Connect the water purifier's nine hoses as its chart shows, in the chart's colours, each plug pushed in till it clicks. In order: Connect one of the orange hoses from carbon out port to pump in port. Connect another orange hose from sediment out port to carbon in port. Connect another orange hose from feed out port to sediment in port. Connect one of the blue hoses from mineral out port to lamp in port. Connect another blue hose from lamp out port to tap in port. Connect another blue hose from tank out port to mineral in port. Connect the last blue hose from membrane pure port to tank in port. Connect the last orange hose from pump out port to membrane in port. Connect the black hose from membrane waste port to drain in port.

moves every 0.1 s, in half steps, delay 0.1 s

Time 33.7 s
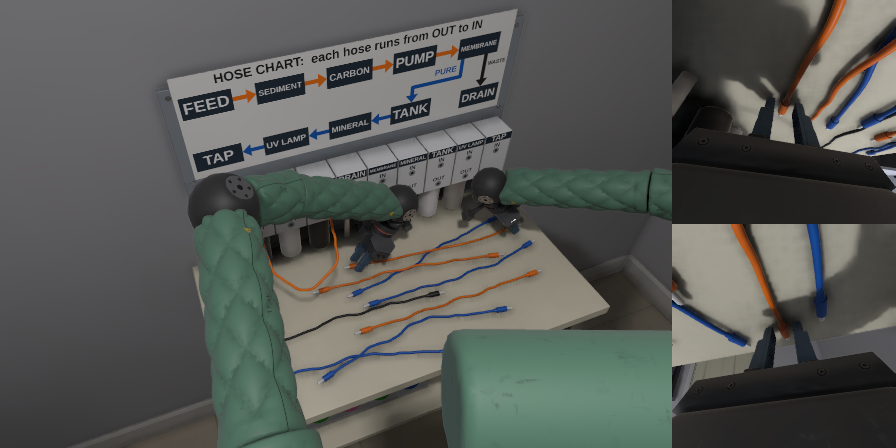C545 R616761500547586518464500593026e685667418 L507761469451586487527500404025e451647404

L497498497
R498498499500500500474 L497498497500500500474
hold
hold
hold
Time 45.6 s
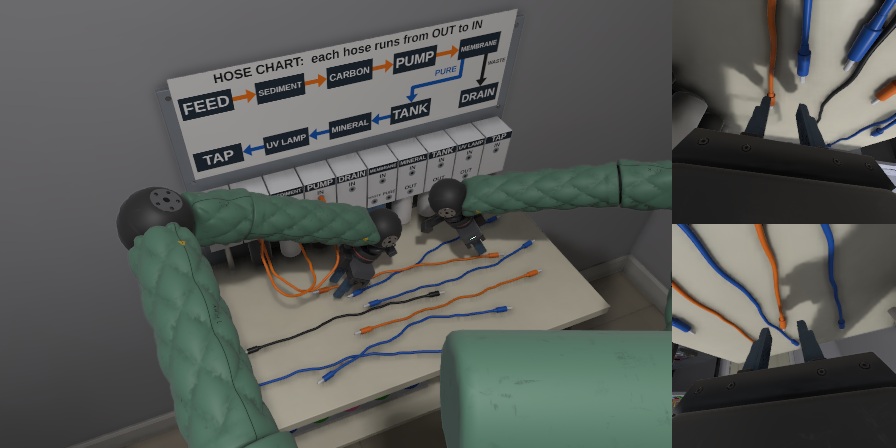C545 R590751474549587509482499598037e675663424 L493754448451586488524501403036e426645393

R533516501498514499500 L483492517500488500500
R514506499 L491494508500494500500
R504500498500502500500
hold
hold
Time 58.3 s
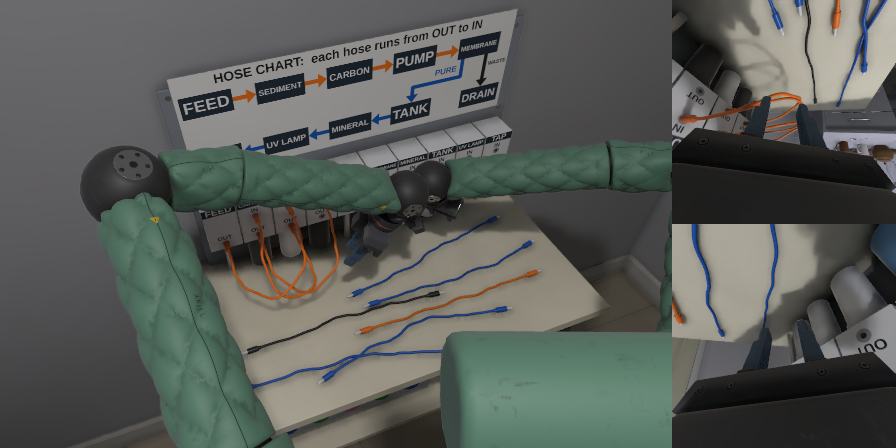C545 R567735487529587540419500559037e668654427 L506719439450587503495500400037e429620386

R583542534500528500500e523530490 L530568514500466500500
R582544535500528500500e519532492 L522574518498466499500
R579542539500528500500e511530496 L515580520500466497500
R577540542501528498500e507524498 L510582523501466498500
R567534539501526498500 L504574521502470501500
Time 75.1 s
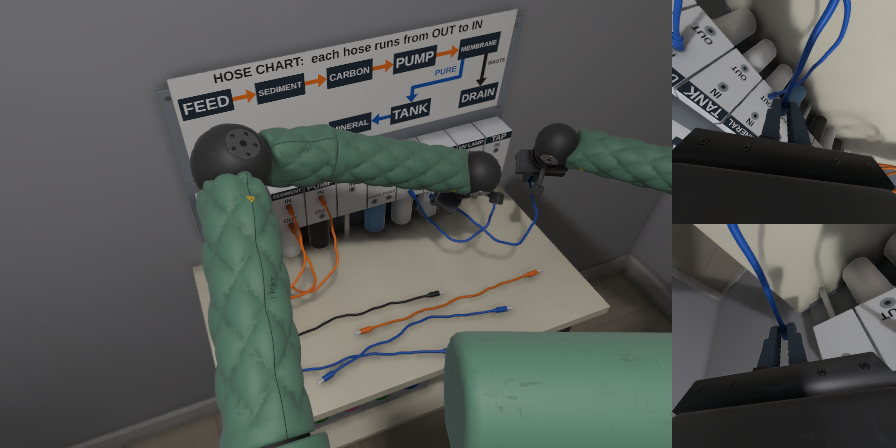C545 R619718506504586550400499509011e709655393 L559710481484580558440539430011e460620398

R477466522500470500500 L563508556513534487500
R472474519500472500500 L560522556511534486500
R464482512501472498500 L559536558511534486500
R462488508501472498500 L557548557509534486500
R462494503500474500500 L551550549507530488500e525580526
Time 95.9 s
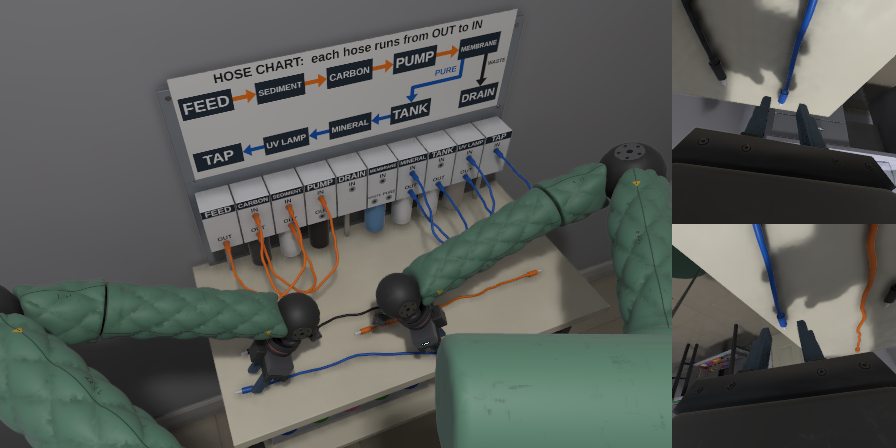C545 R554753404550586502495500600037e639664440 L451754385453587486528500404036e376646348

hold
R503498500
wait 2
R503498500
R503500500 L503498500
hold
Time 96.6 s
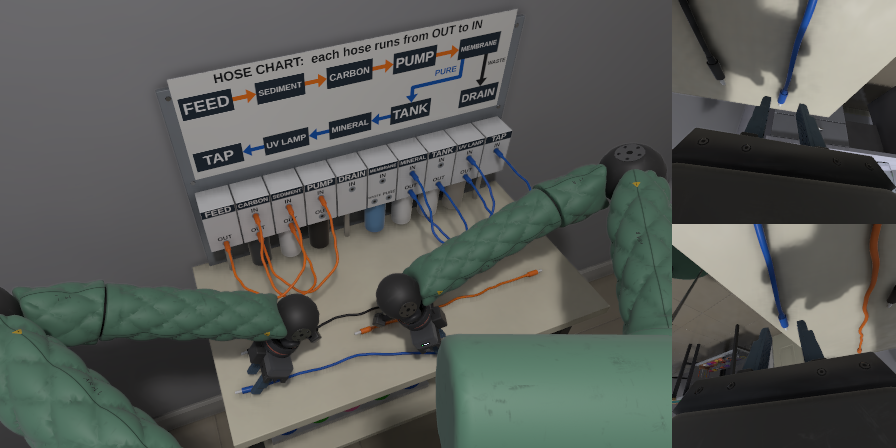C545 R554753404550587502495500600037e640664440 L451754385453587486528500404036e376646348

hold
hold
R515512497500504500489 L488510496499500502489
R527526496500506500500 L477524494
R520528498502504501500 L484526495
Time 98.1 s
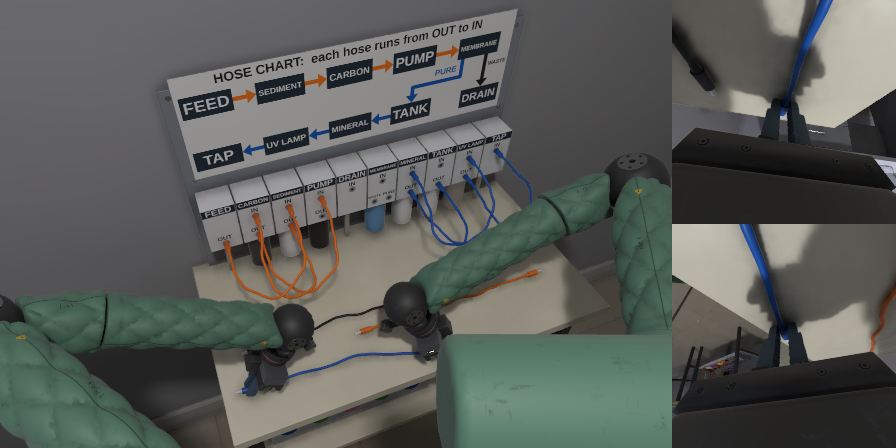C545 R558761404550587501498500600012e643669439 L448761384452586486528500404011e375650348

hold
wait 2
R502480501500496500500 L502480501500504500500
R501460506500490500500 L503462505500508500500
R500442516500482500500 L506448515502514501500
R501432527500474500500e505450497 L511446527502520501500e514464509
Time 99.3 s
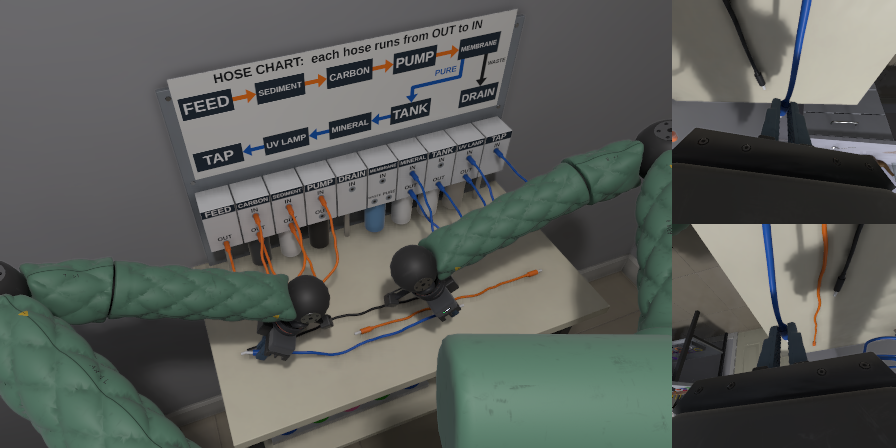C545 R559735421546587521458500591012e650644434 L458743399450586504495501400011e383636355

R518452561500462500500 L574484558500530500500
R518456564502462501500 L581488558501530498500
R520458565502462501500 L585490561501530498500
R518460566500462500500 L585490564501530498500e565498563
R514464565500462500500 L581490565503530500500e564494557
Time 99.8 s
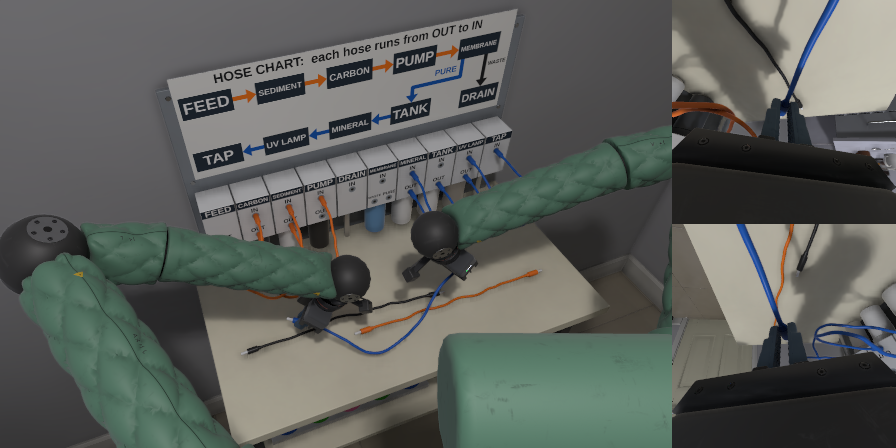C545 R564723439535587535429500570012e665637425 L480740417453586518467501406011e400634372

R510464567501462498500 L577488570503530500500e561500552
R508466566503462500500e543516478 L571486571501530498500e554502544
R506468566502462501500 L567482573503530497500e548502536
R504472568500462500500 L566480577501530498500e549502535
R501474568500462500500 L564482580501532498500e548506533
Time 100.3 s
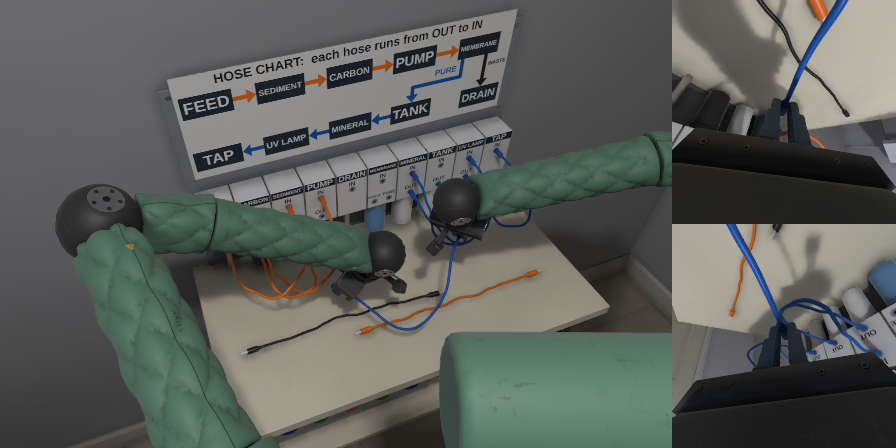C545 R567715458520587546408500540012e677638418 L500736437461586531441502419011e415632383

R501478568500462500500 L561480580501532498500e549506532
R500480570502460501500 L560480582501530498500e547508531
R500484570502460501500 L559480583503530497500e544512528
R499488568500462500500 L557480582503530497500
R497492570501462498500 L556480584501530498500
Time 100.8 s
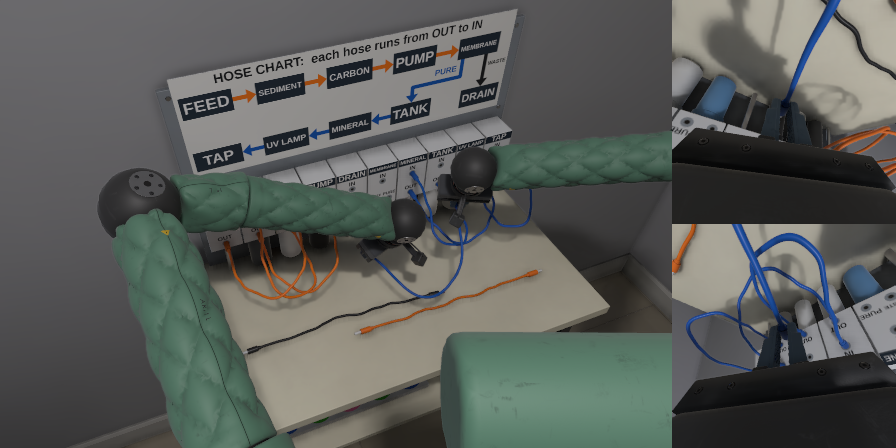C545 R568711478503587549400500505012e684640414 L517732461472587541421504439011e427632390

R495494570502462501500 L554482585501530498500
R496496566502464501500e499512504 L551482583501528498500
R498496560500466500500 L548482575503526500500
R498496547500472500500 L537484559504522498500
R498498534502480501500 L529488544501516498500
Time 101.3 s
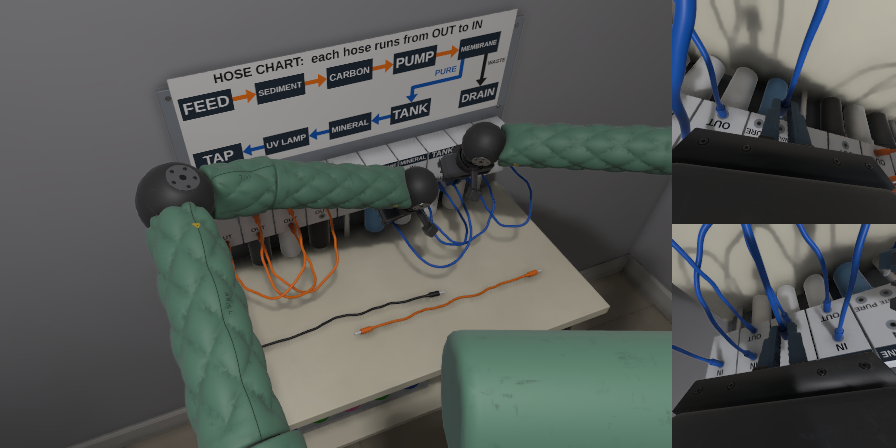C545 R567712496486587547404500472012e686642413 L531728482484586548408504461011e437635396

R497496523503486500500 L519490531501510498500
R498496509501492498500 L510492513501506498500
R499498502
L497496497
R498496496
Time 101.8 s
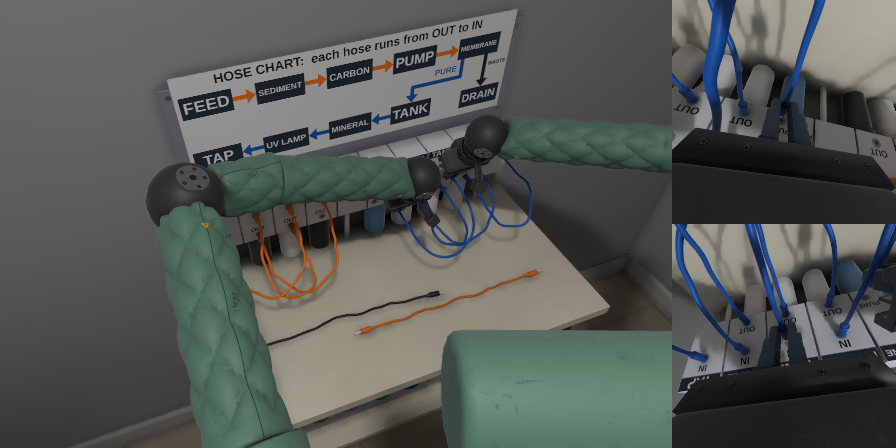C545 R567712499483587547406501466012e686643413 L534727487487586549406505466011e439636397

hold
hold
hold
R497496495 L497496495
hold
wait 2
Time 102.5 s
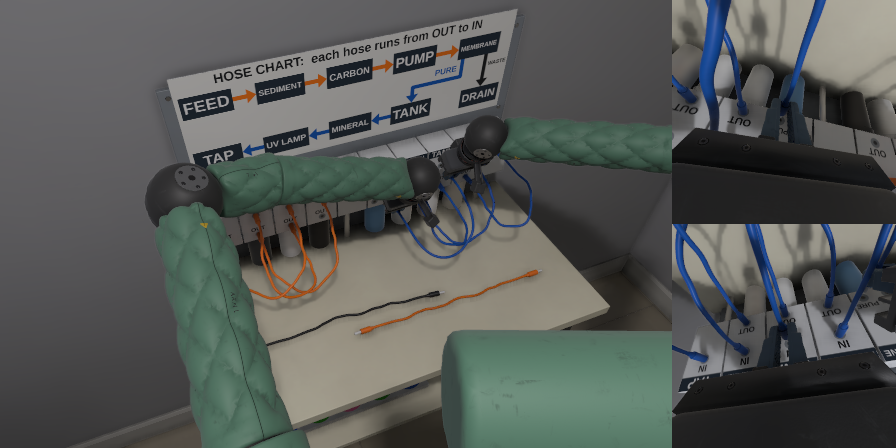C545 R567711499483587547406501466012e686643413 L534727487487586549406505466011e439636397

R495496503499500502500 L496496505
R491498511 L493496512
R490498515 L492496517
R490496515 L492496517
R493496515503500500500 L492496517502500501500
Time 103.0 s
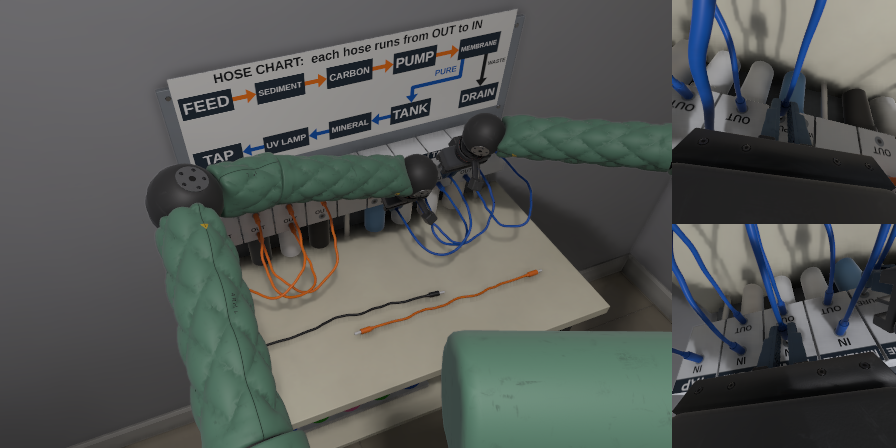C545 R565712502483587546406500466012e684643415 L532727490487587548406505466011e439637397

R491496518e480500515 L491496518504500501500
R491498521503500503500e480502515 L489498527
R489498527e480504515 L485498534507500501500
R489498527502500501500 L483498540506500499500
R486498530500500500500 L481498546
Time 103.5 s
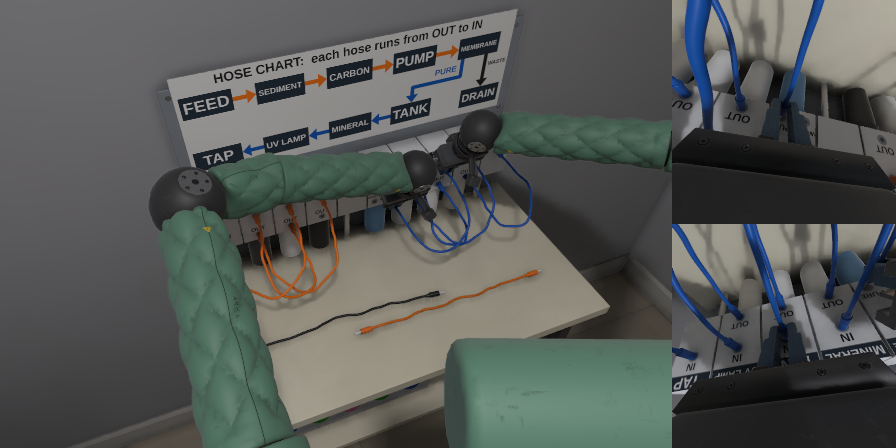C545 R564711504483587546406499466012e680642417 L532727490487588546406504465011e440639398

R486500530510500503500 L481500549517500504500
R486502530522500508500 L481502549528500507500e516494505
R489502527515498507500 L481502549523500503500e510496503
R499502502493500497500 L497502503496500499500e503506503 B500500500
hold
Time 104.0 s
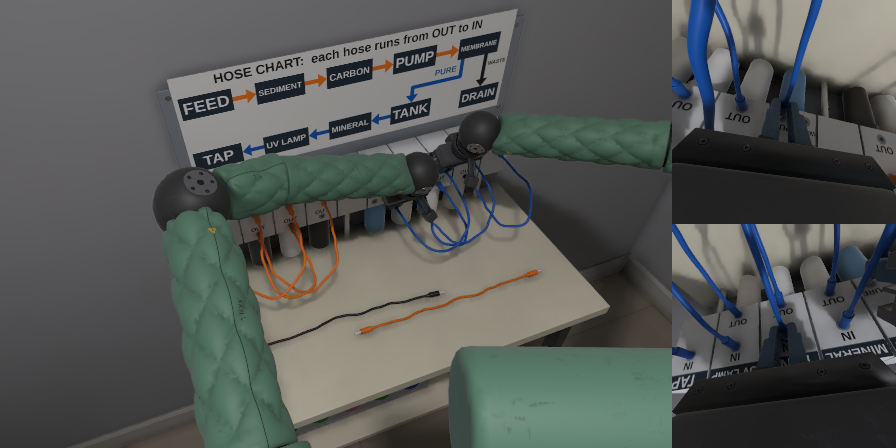C545 R564711505482586547406500466012e679642418 L532727491485587547407504464011e441638398

hold
L498504499501502498500
R497502503
hold
L496504505
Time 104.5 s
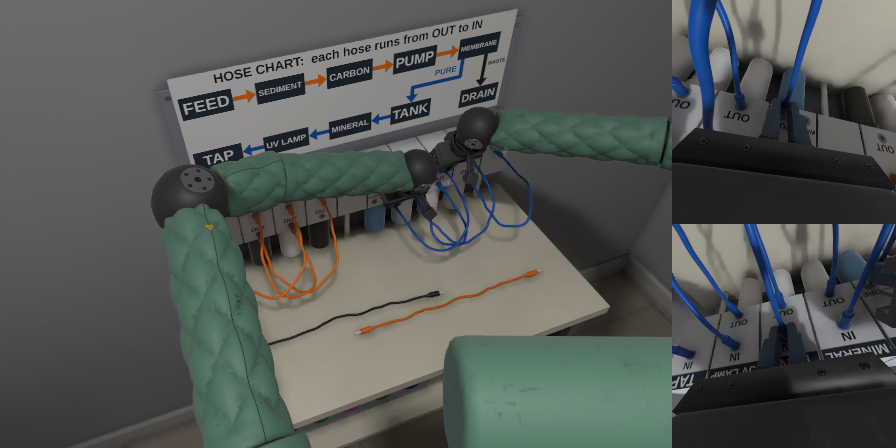C545 R564711505484588546406500466012e680642417 L532727491485587546407503464011e441637398

R496502505500498503500 L493504515501502496500
R495502506505498504500 L490504522505504497500
R495504506513498506500 L491506524514502501500
R495504506513500506500 L495506516516500503500
R497502507504500501500 L496504515506502499500
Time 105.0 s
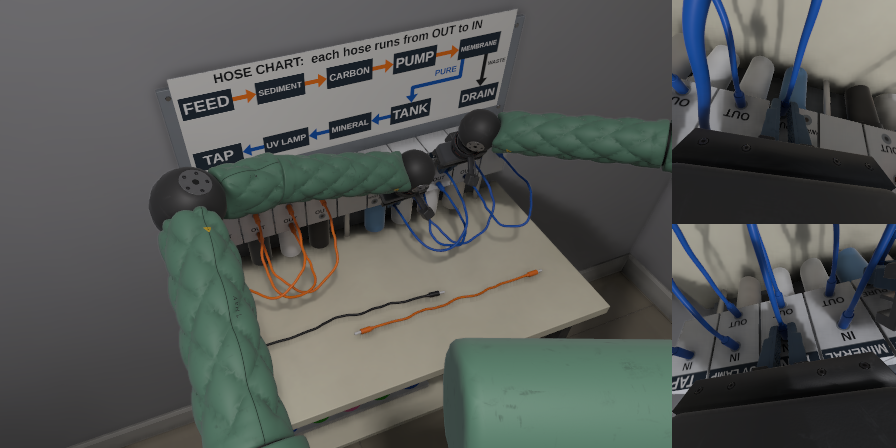C545 R564712505481585550406500465012e682643416 L532727492485585551406505465011e441638398

R495502506498500499500 L494502513498502496500
L493504515500502497500
hold
hold
L493504518500502497500
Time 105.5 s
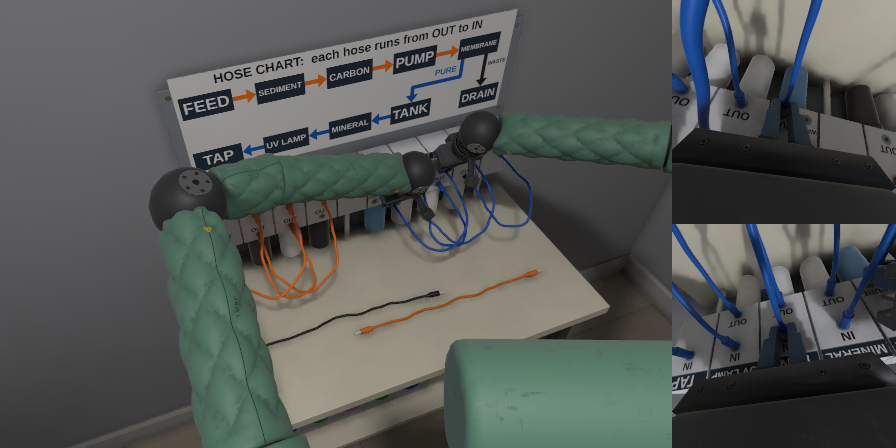C545 R564712505482585549406500466012e681643416 L531727492486586549406505465011e440638398

L492504522497502497500
L491506524507502501500
L491508524519502505500
L491506524513502503500
L492504522503502497500
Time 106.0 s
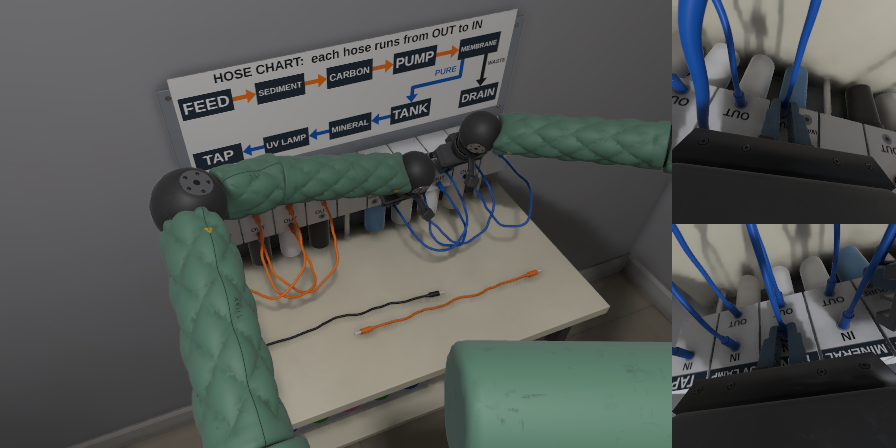C545 R564712505482585549406500466012e681643417 L531727492485585551406505465011e441638398

L492504522500502497500
hold
L492504522506502499500
hold
hold
L490504525501502498500
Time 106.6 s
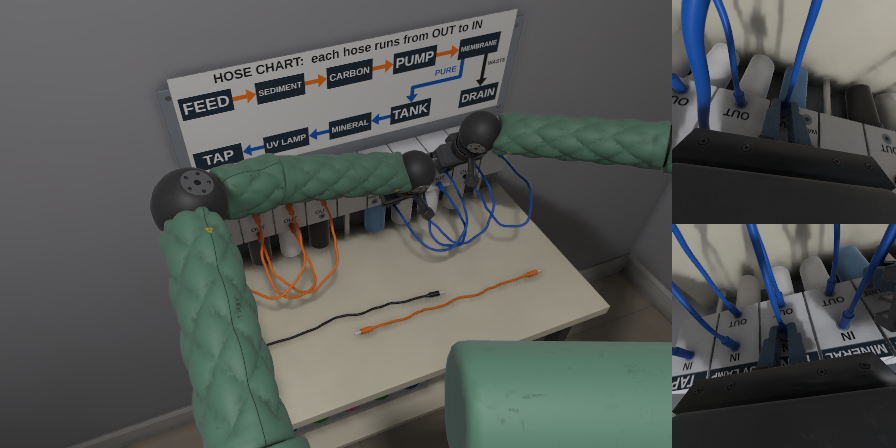C545 R564712505482585549406500466012e681643417 L531727492486586549406505465011e440638398

L490504528500502497500
L489506530510502500500
L488508531520502504500
L489506530514502501500
L490504528504502498500
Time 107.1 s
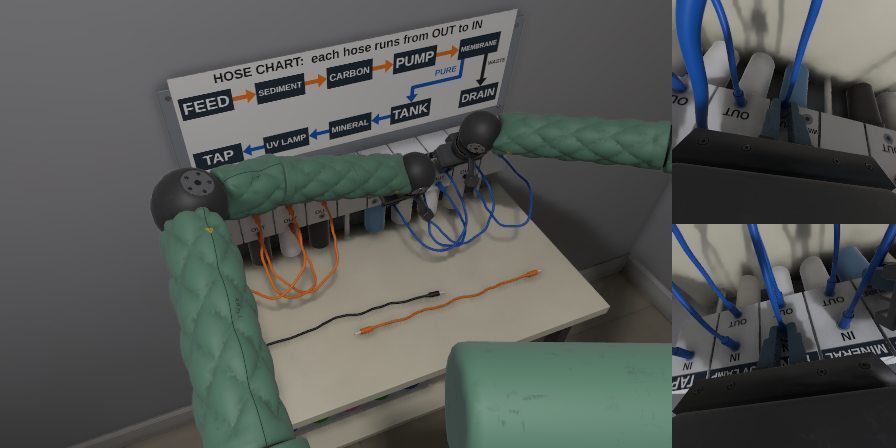C545 R564712505482586549406500466012e681643417 L531727493486585550406505466011e440638398

hold
L491504526506502499500
hold
hold
R497502500500500500500 L497504510504502498500
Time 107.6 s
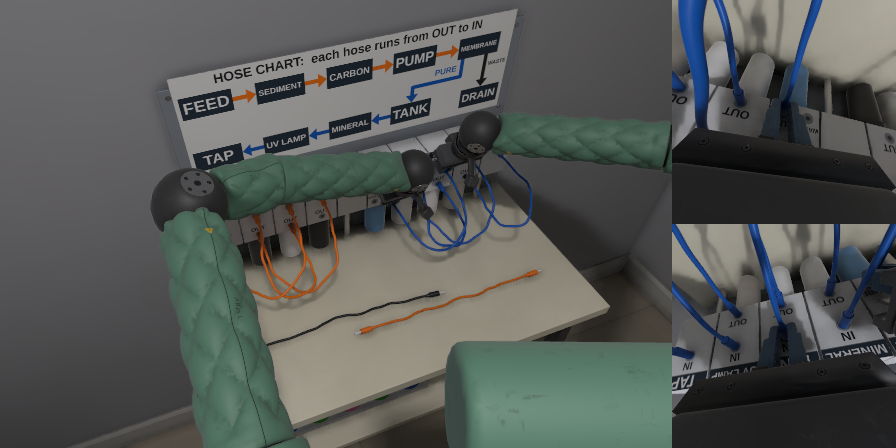C545 R564712505482586549406500466012e681643417 L531727493486586549406505465011e441639398

R500502497498500499500 L501504496501502498500
L502502494
R500502497
hold
hold
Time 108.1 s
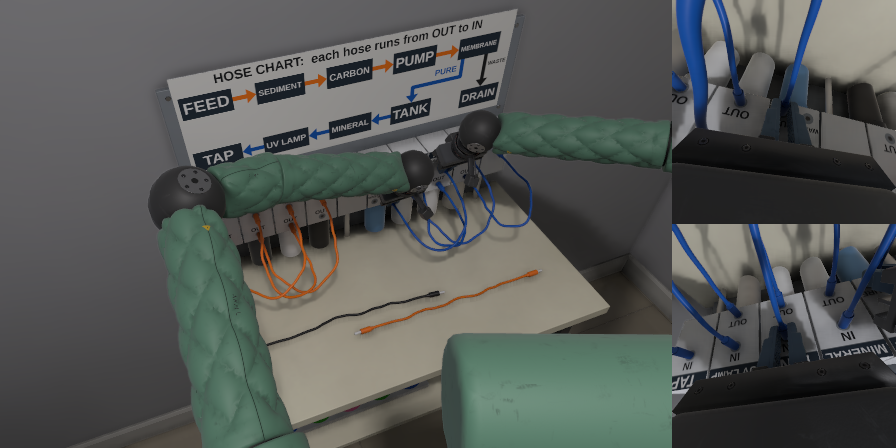C545 R564712505482586548406500466012e682643416 L531727493487586550406505466011e440638398

R500502497500500500511 L502502494498500499511
hold
hold
R498494496
L498496496
hold
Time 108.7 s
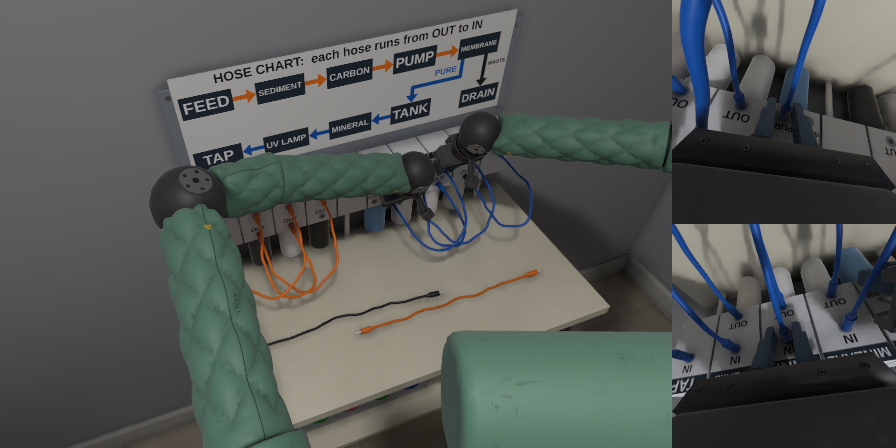C545 R564712505482586548406500466023e682643416 L532728493487586549406505466022e440638398

R499488492 L499488492
R503474484 L501474483e507492501
R514464473500508500500 L499464473500492500500
R530466463500518500500 L492466462502482501500
R542478454500528500500 L482480455502472501500
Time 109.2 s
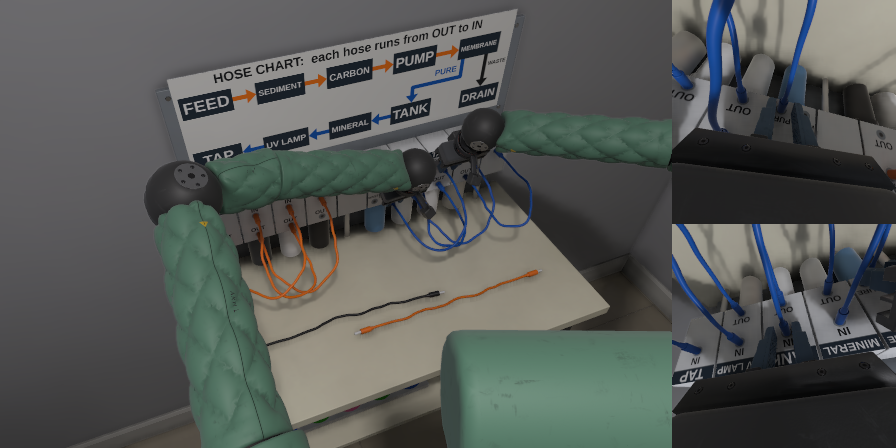C545 R567707501484586549405500470023e686641412 L531723489485586548408505461022e439632396

R550490451497534500500e522500482 L476492450502466501500
R556502447497536500514e525500479 L472506446500462503514
R555506444500536500500 L474514446502462504500
R556512440500538500500 L478518444502462504500
R555516442498538499500 L483520445500464503500
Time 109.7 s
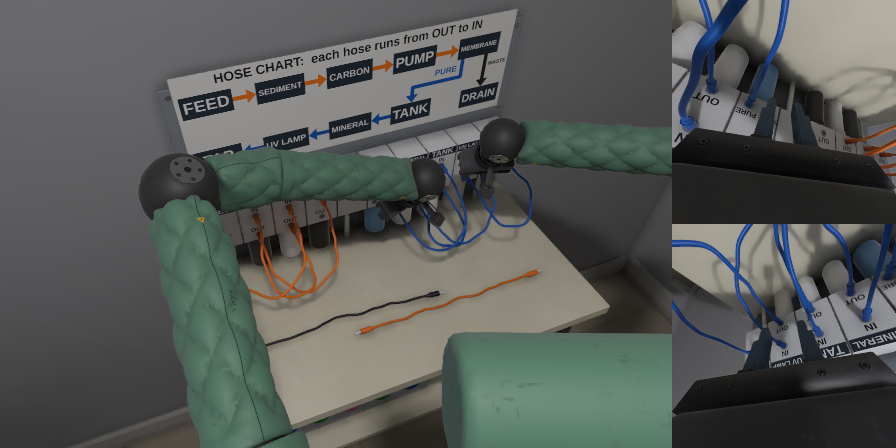C545 R581707487500586551400499502037e696642404 L525723475468585542425505434036e440629395

R553520440498538499500 L485524442499462502500
R551524443498538499500e514514489 L487528440500462503500
R547530448498536499500e513510490 L488530439500462503500
R543534453500536500500 L488530439499462502500
R541542456500538500500 L486532437497462503500
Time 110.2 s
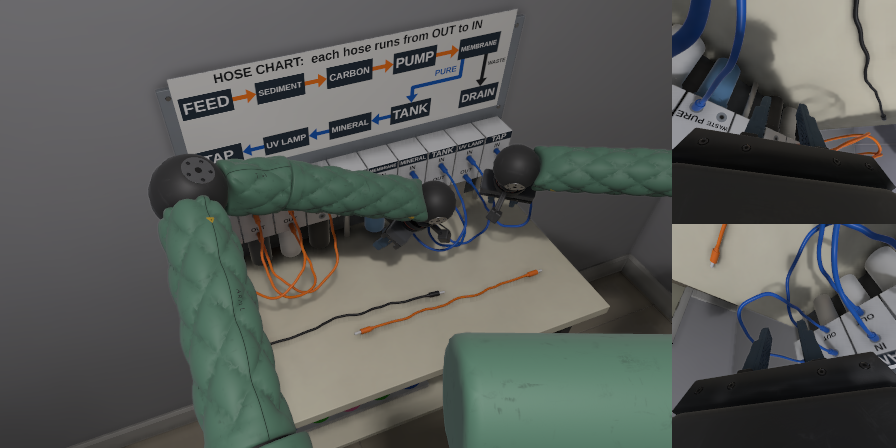C545 R596714472518586547407499537037e702646399 L522731459453584528454504411036e442633397

R539548462498538499500 L488534439497464503500
R535554466498538499500 L488534439500464503500e513530513
R532558470500538500500 L488534436500462503500e511530512
R530562473500536500500 L489534437499462502500
R528562479500536500500 L491532438497462503500
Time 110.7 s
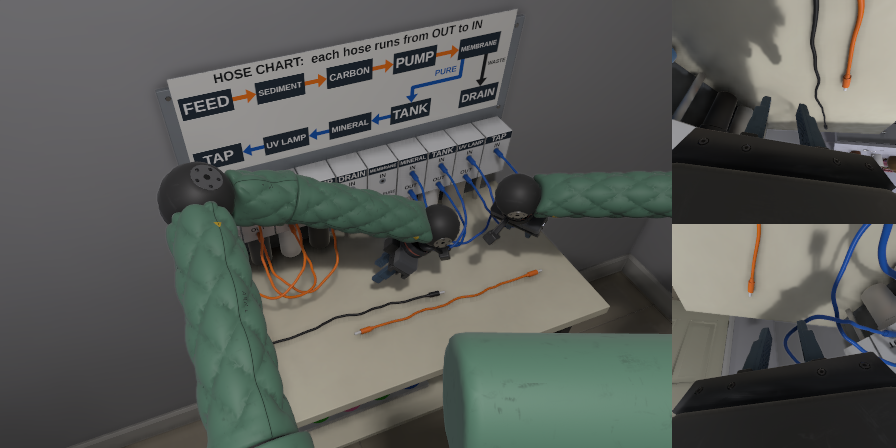C545 R606730463533587538426499568037e703652400 L519741442444583509488502401036e443639399

R525566482500538500500e482518522 L489534437497462503500
R521566484500536500500 L489534437499462502500
R518562484500534500500 L489532440499464502500
R516554487500530500500 L493526448497470500500
R513544490500524500500 L496520458497476500500
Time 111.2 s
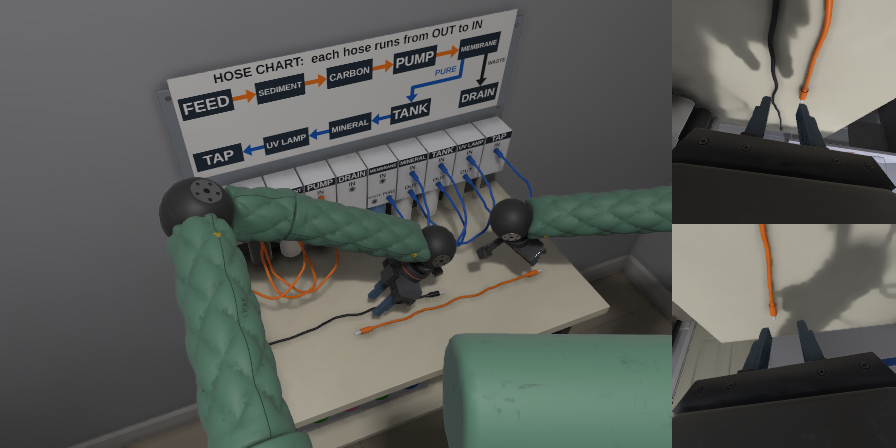C545 R613748459544587524453499588037e700658404 L516751426443581488522501402036e440648400

R509530492500518500500 L495514471500482500500
R505518494500512500500 L497508482500488500500
R501504496 L499502492
hold
hold
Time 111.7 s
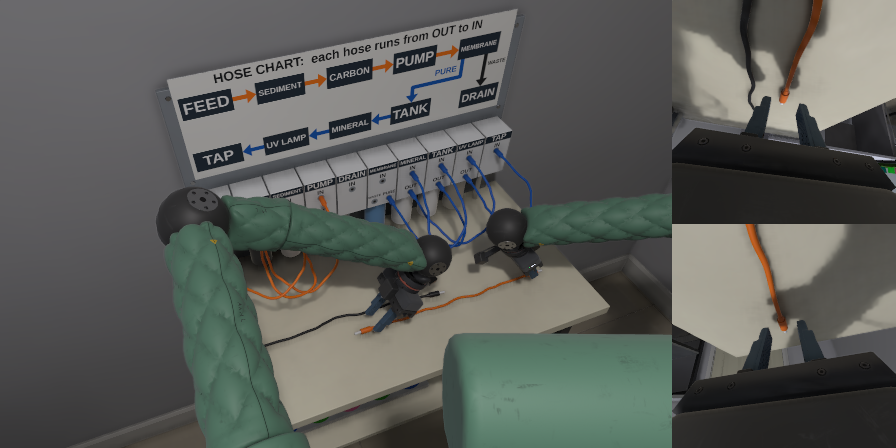C545 R615755458546587519464499593037e699660405 L516754421445581480534500406036e439651400

L498496499
hold
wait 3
R513506500498504499489 L484508495500500500489
R525518505496508499500 L474520491500498500500
R516522503 L481524492
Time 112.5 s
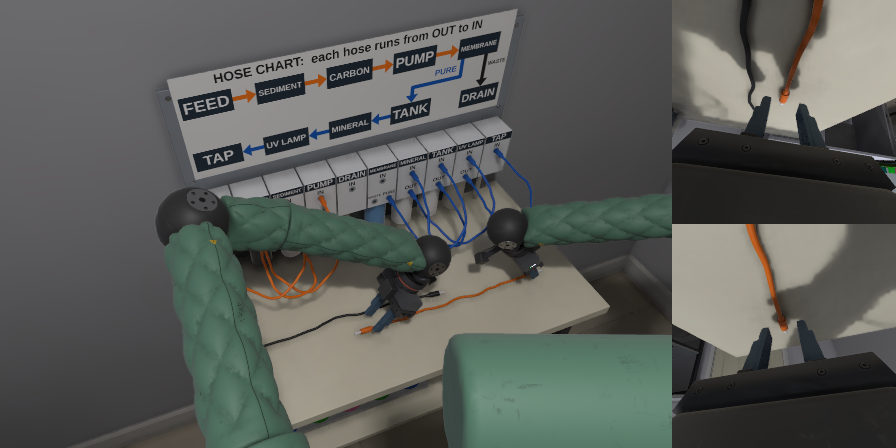C545 R617756459547587517466500594037e700661404 L514756421445581480534500406036e436652399

R506520499e487502513 L494522495
R500514497e487504513 L500516497
R498506499e488504511 L500508497
Re490504510
L498498499
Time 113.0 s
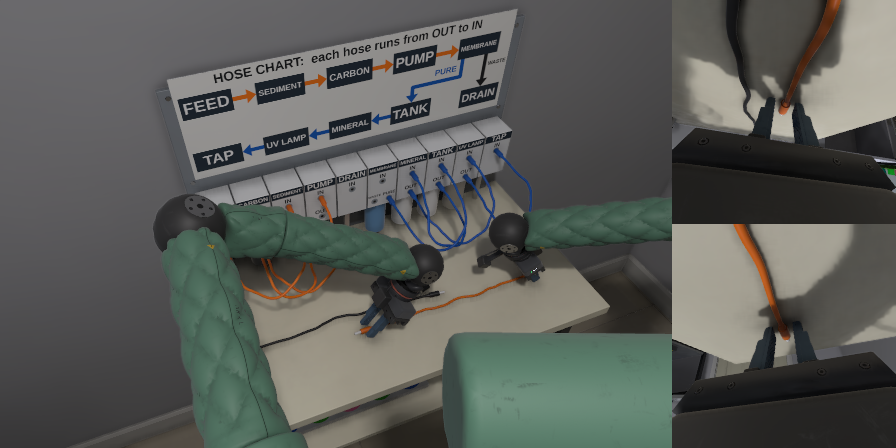C545 R618761459547587516467501594026e699661405 L512760420445581480534500406025e436654399

hold
R500498497500500500475 L498498499500500500474
hold
hold
hold
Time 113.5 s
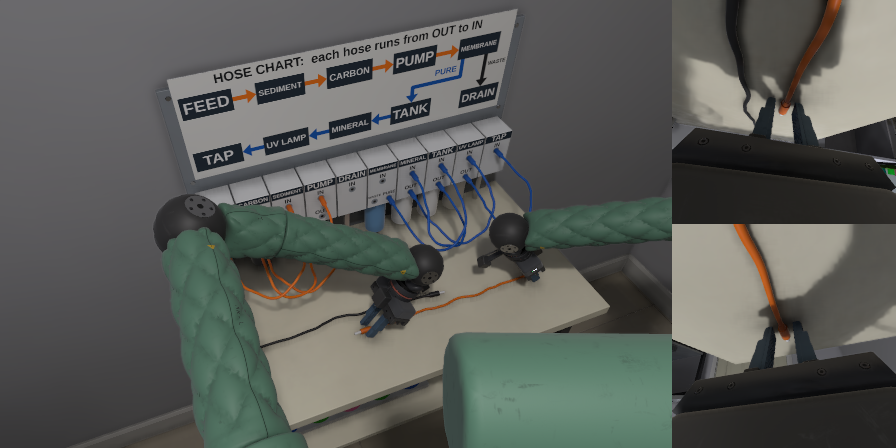C545 R618761459547587516467500594015e699661405 L512760420445581480534500406012e436654400

hold
hold
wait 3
R498480499503498500500 L498482499498504499500
R496460499504492501500 L497464503496508499500
R492438501506484502500 L495454516493514499500
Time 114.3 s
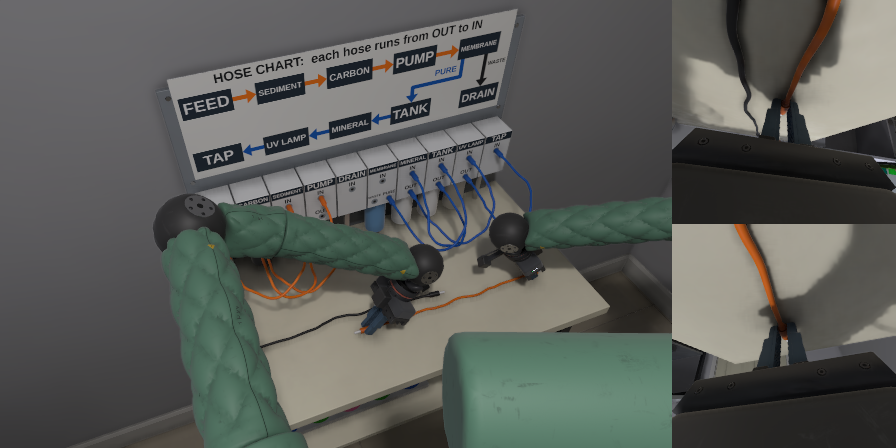C545 R618758459547587518466499594011e700661403 L512758421445581480532499405011e436652399

R487426503510478503500 L490454528490522497500
R478418505513472506500 L486454540487528497500
R467418506512470507500 L483458546486530499500e508476499
R458418507512468507500e507478488 L482464547483534499500
R452426505512466507500e505476491 L483468546486534499500
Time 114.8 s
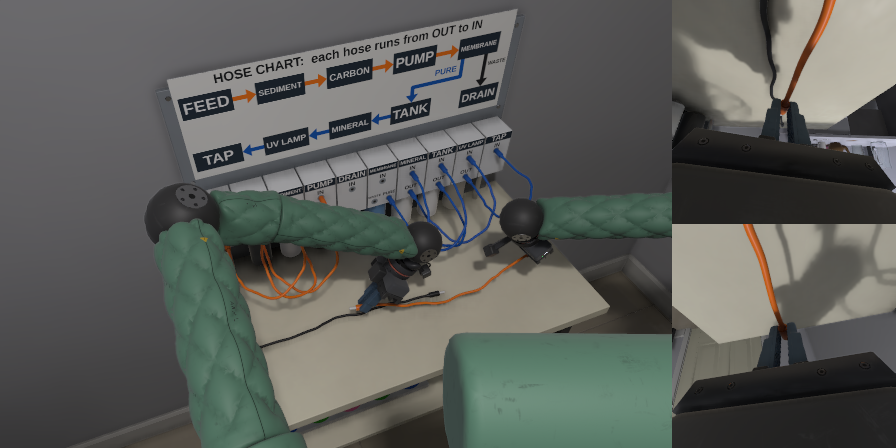C545 R612738461535586536444488582011e706656396 L509747431442580484509487401011e436644398

R442430505509466508500 L483472543487534500500
R435434504508466509500 L481474539489534501500
R431438506508466509500 L483476537487534503500
R427440508508464509500 L483476537487534503500
R423444512505464509500 L483478537489534504500
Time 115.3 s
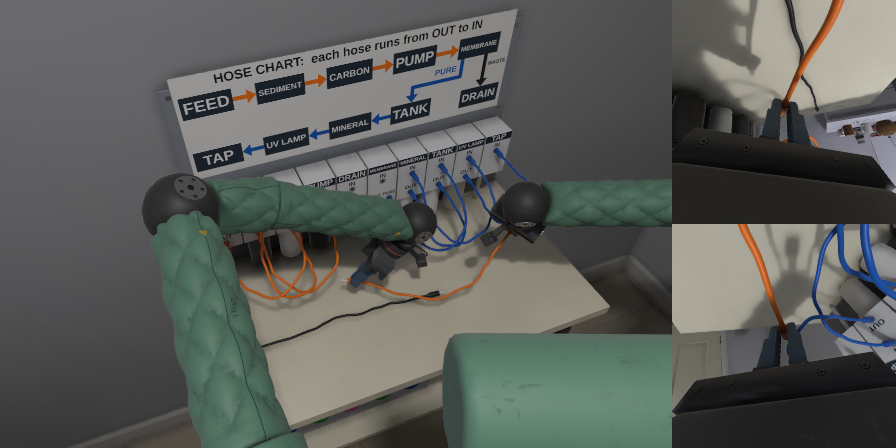C545 R596720463514584552422477559011e705651396 L505740443438578493477473406010e437640397

R421446515505464509500e478480521 L481478539491534505500
R421448521507464511500e475478521 L483478537491534505500
R420452525504464511500 L481478536491534505500
R420456528503466513500 L481480536491534505500
R420462528503466513500 L483482537491534505500
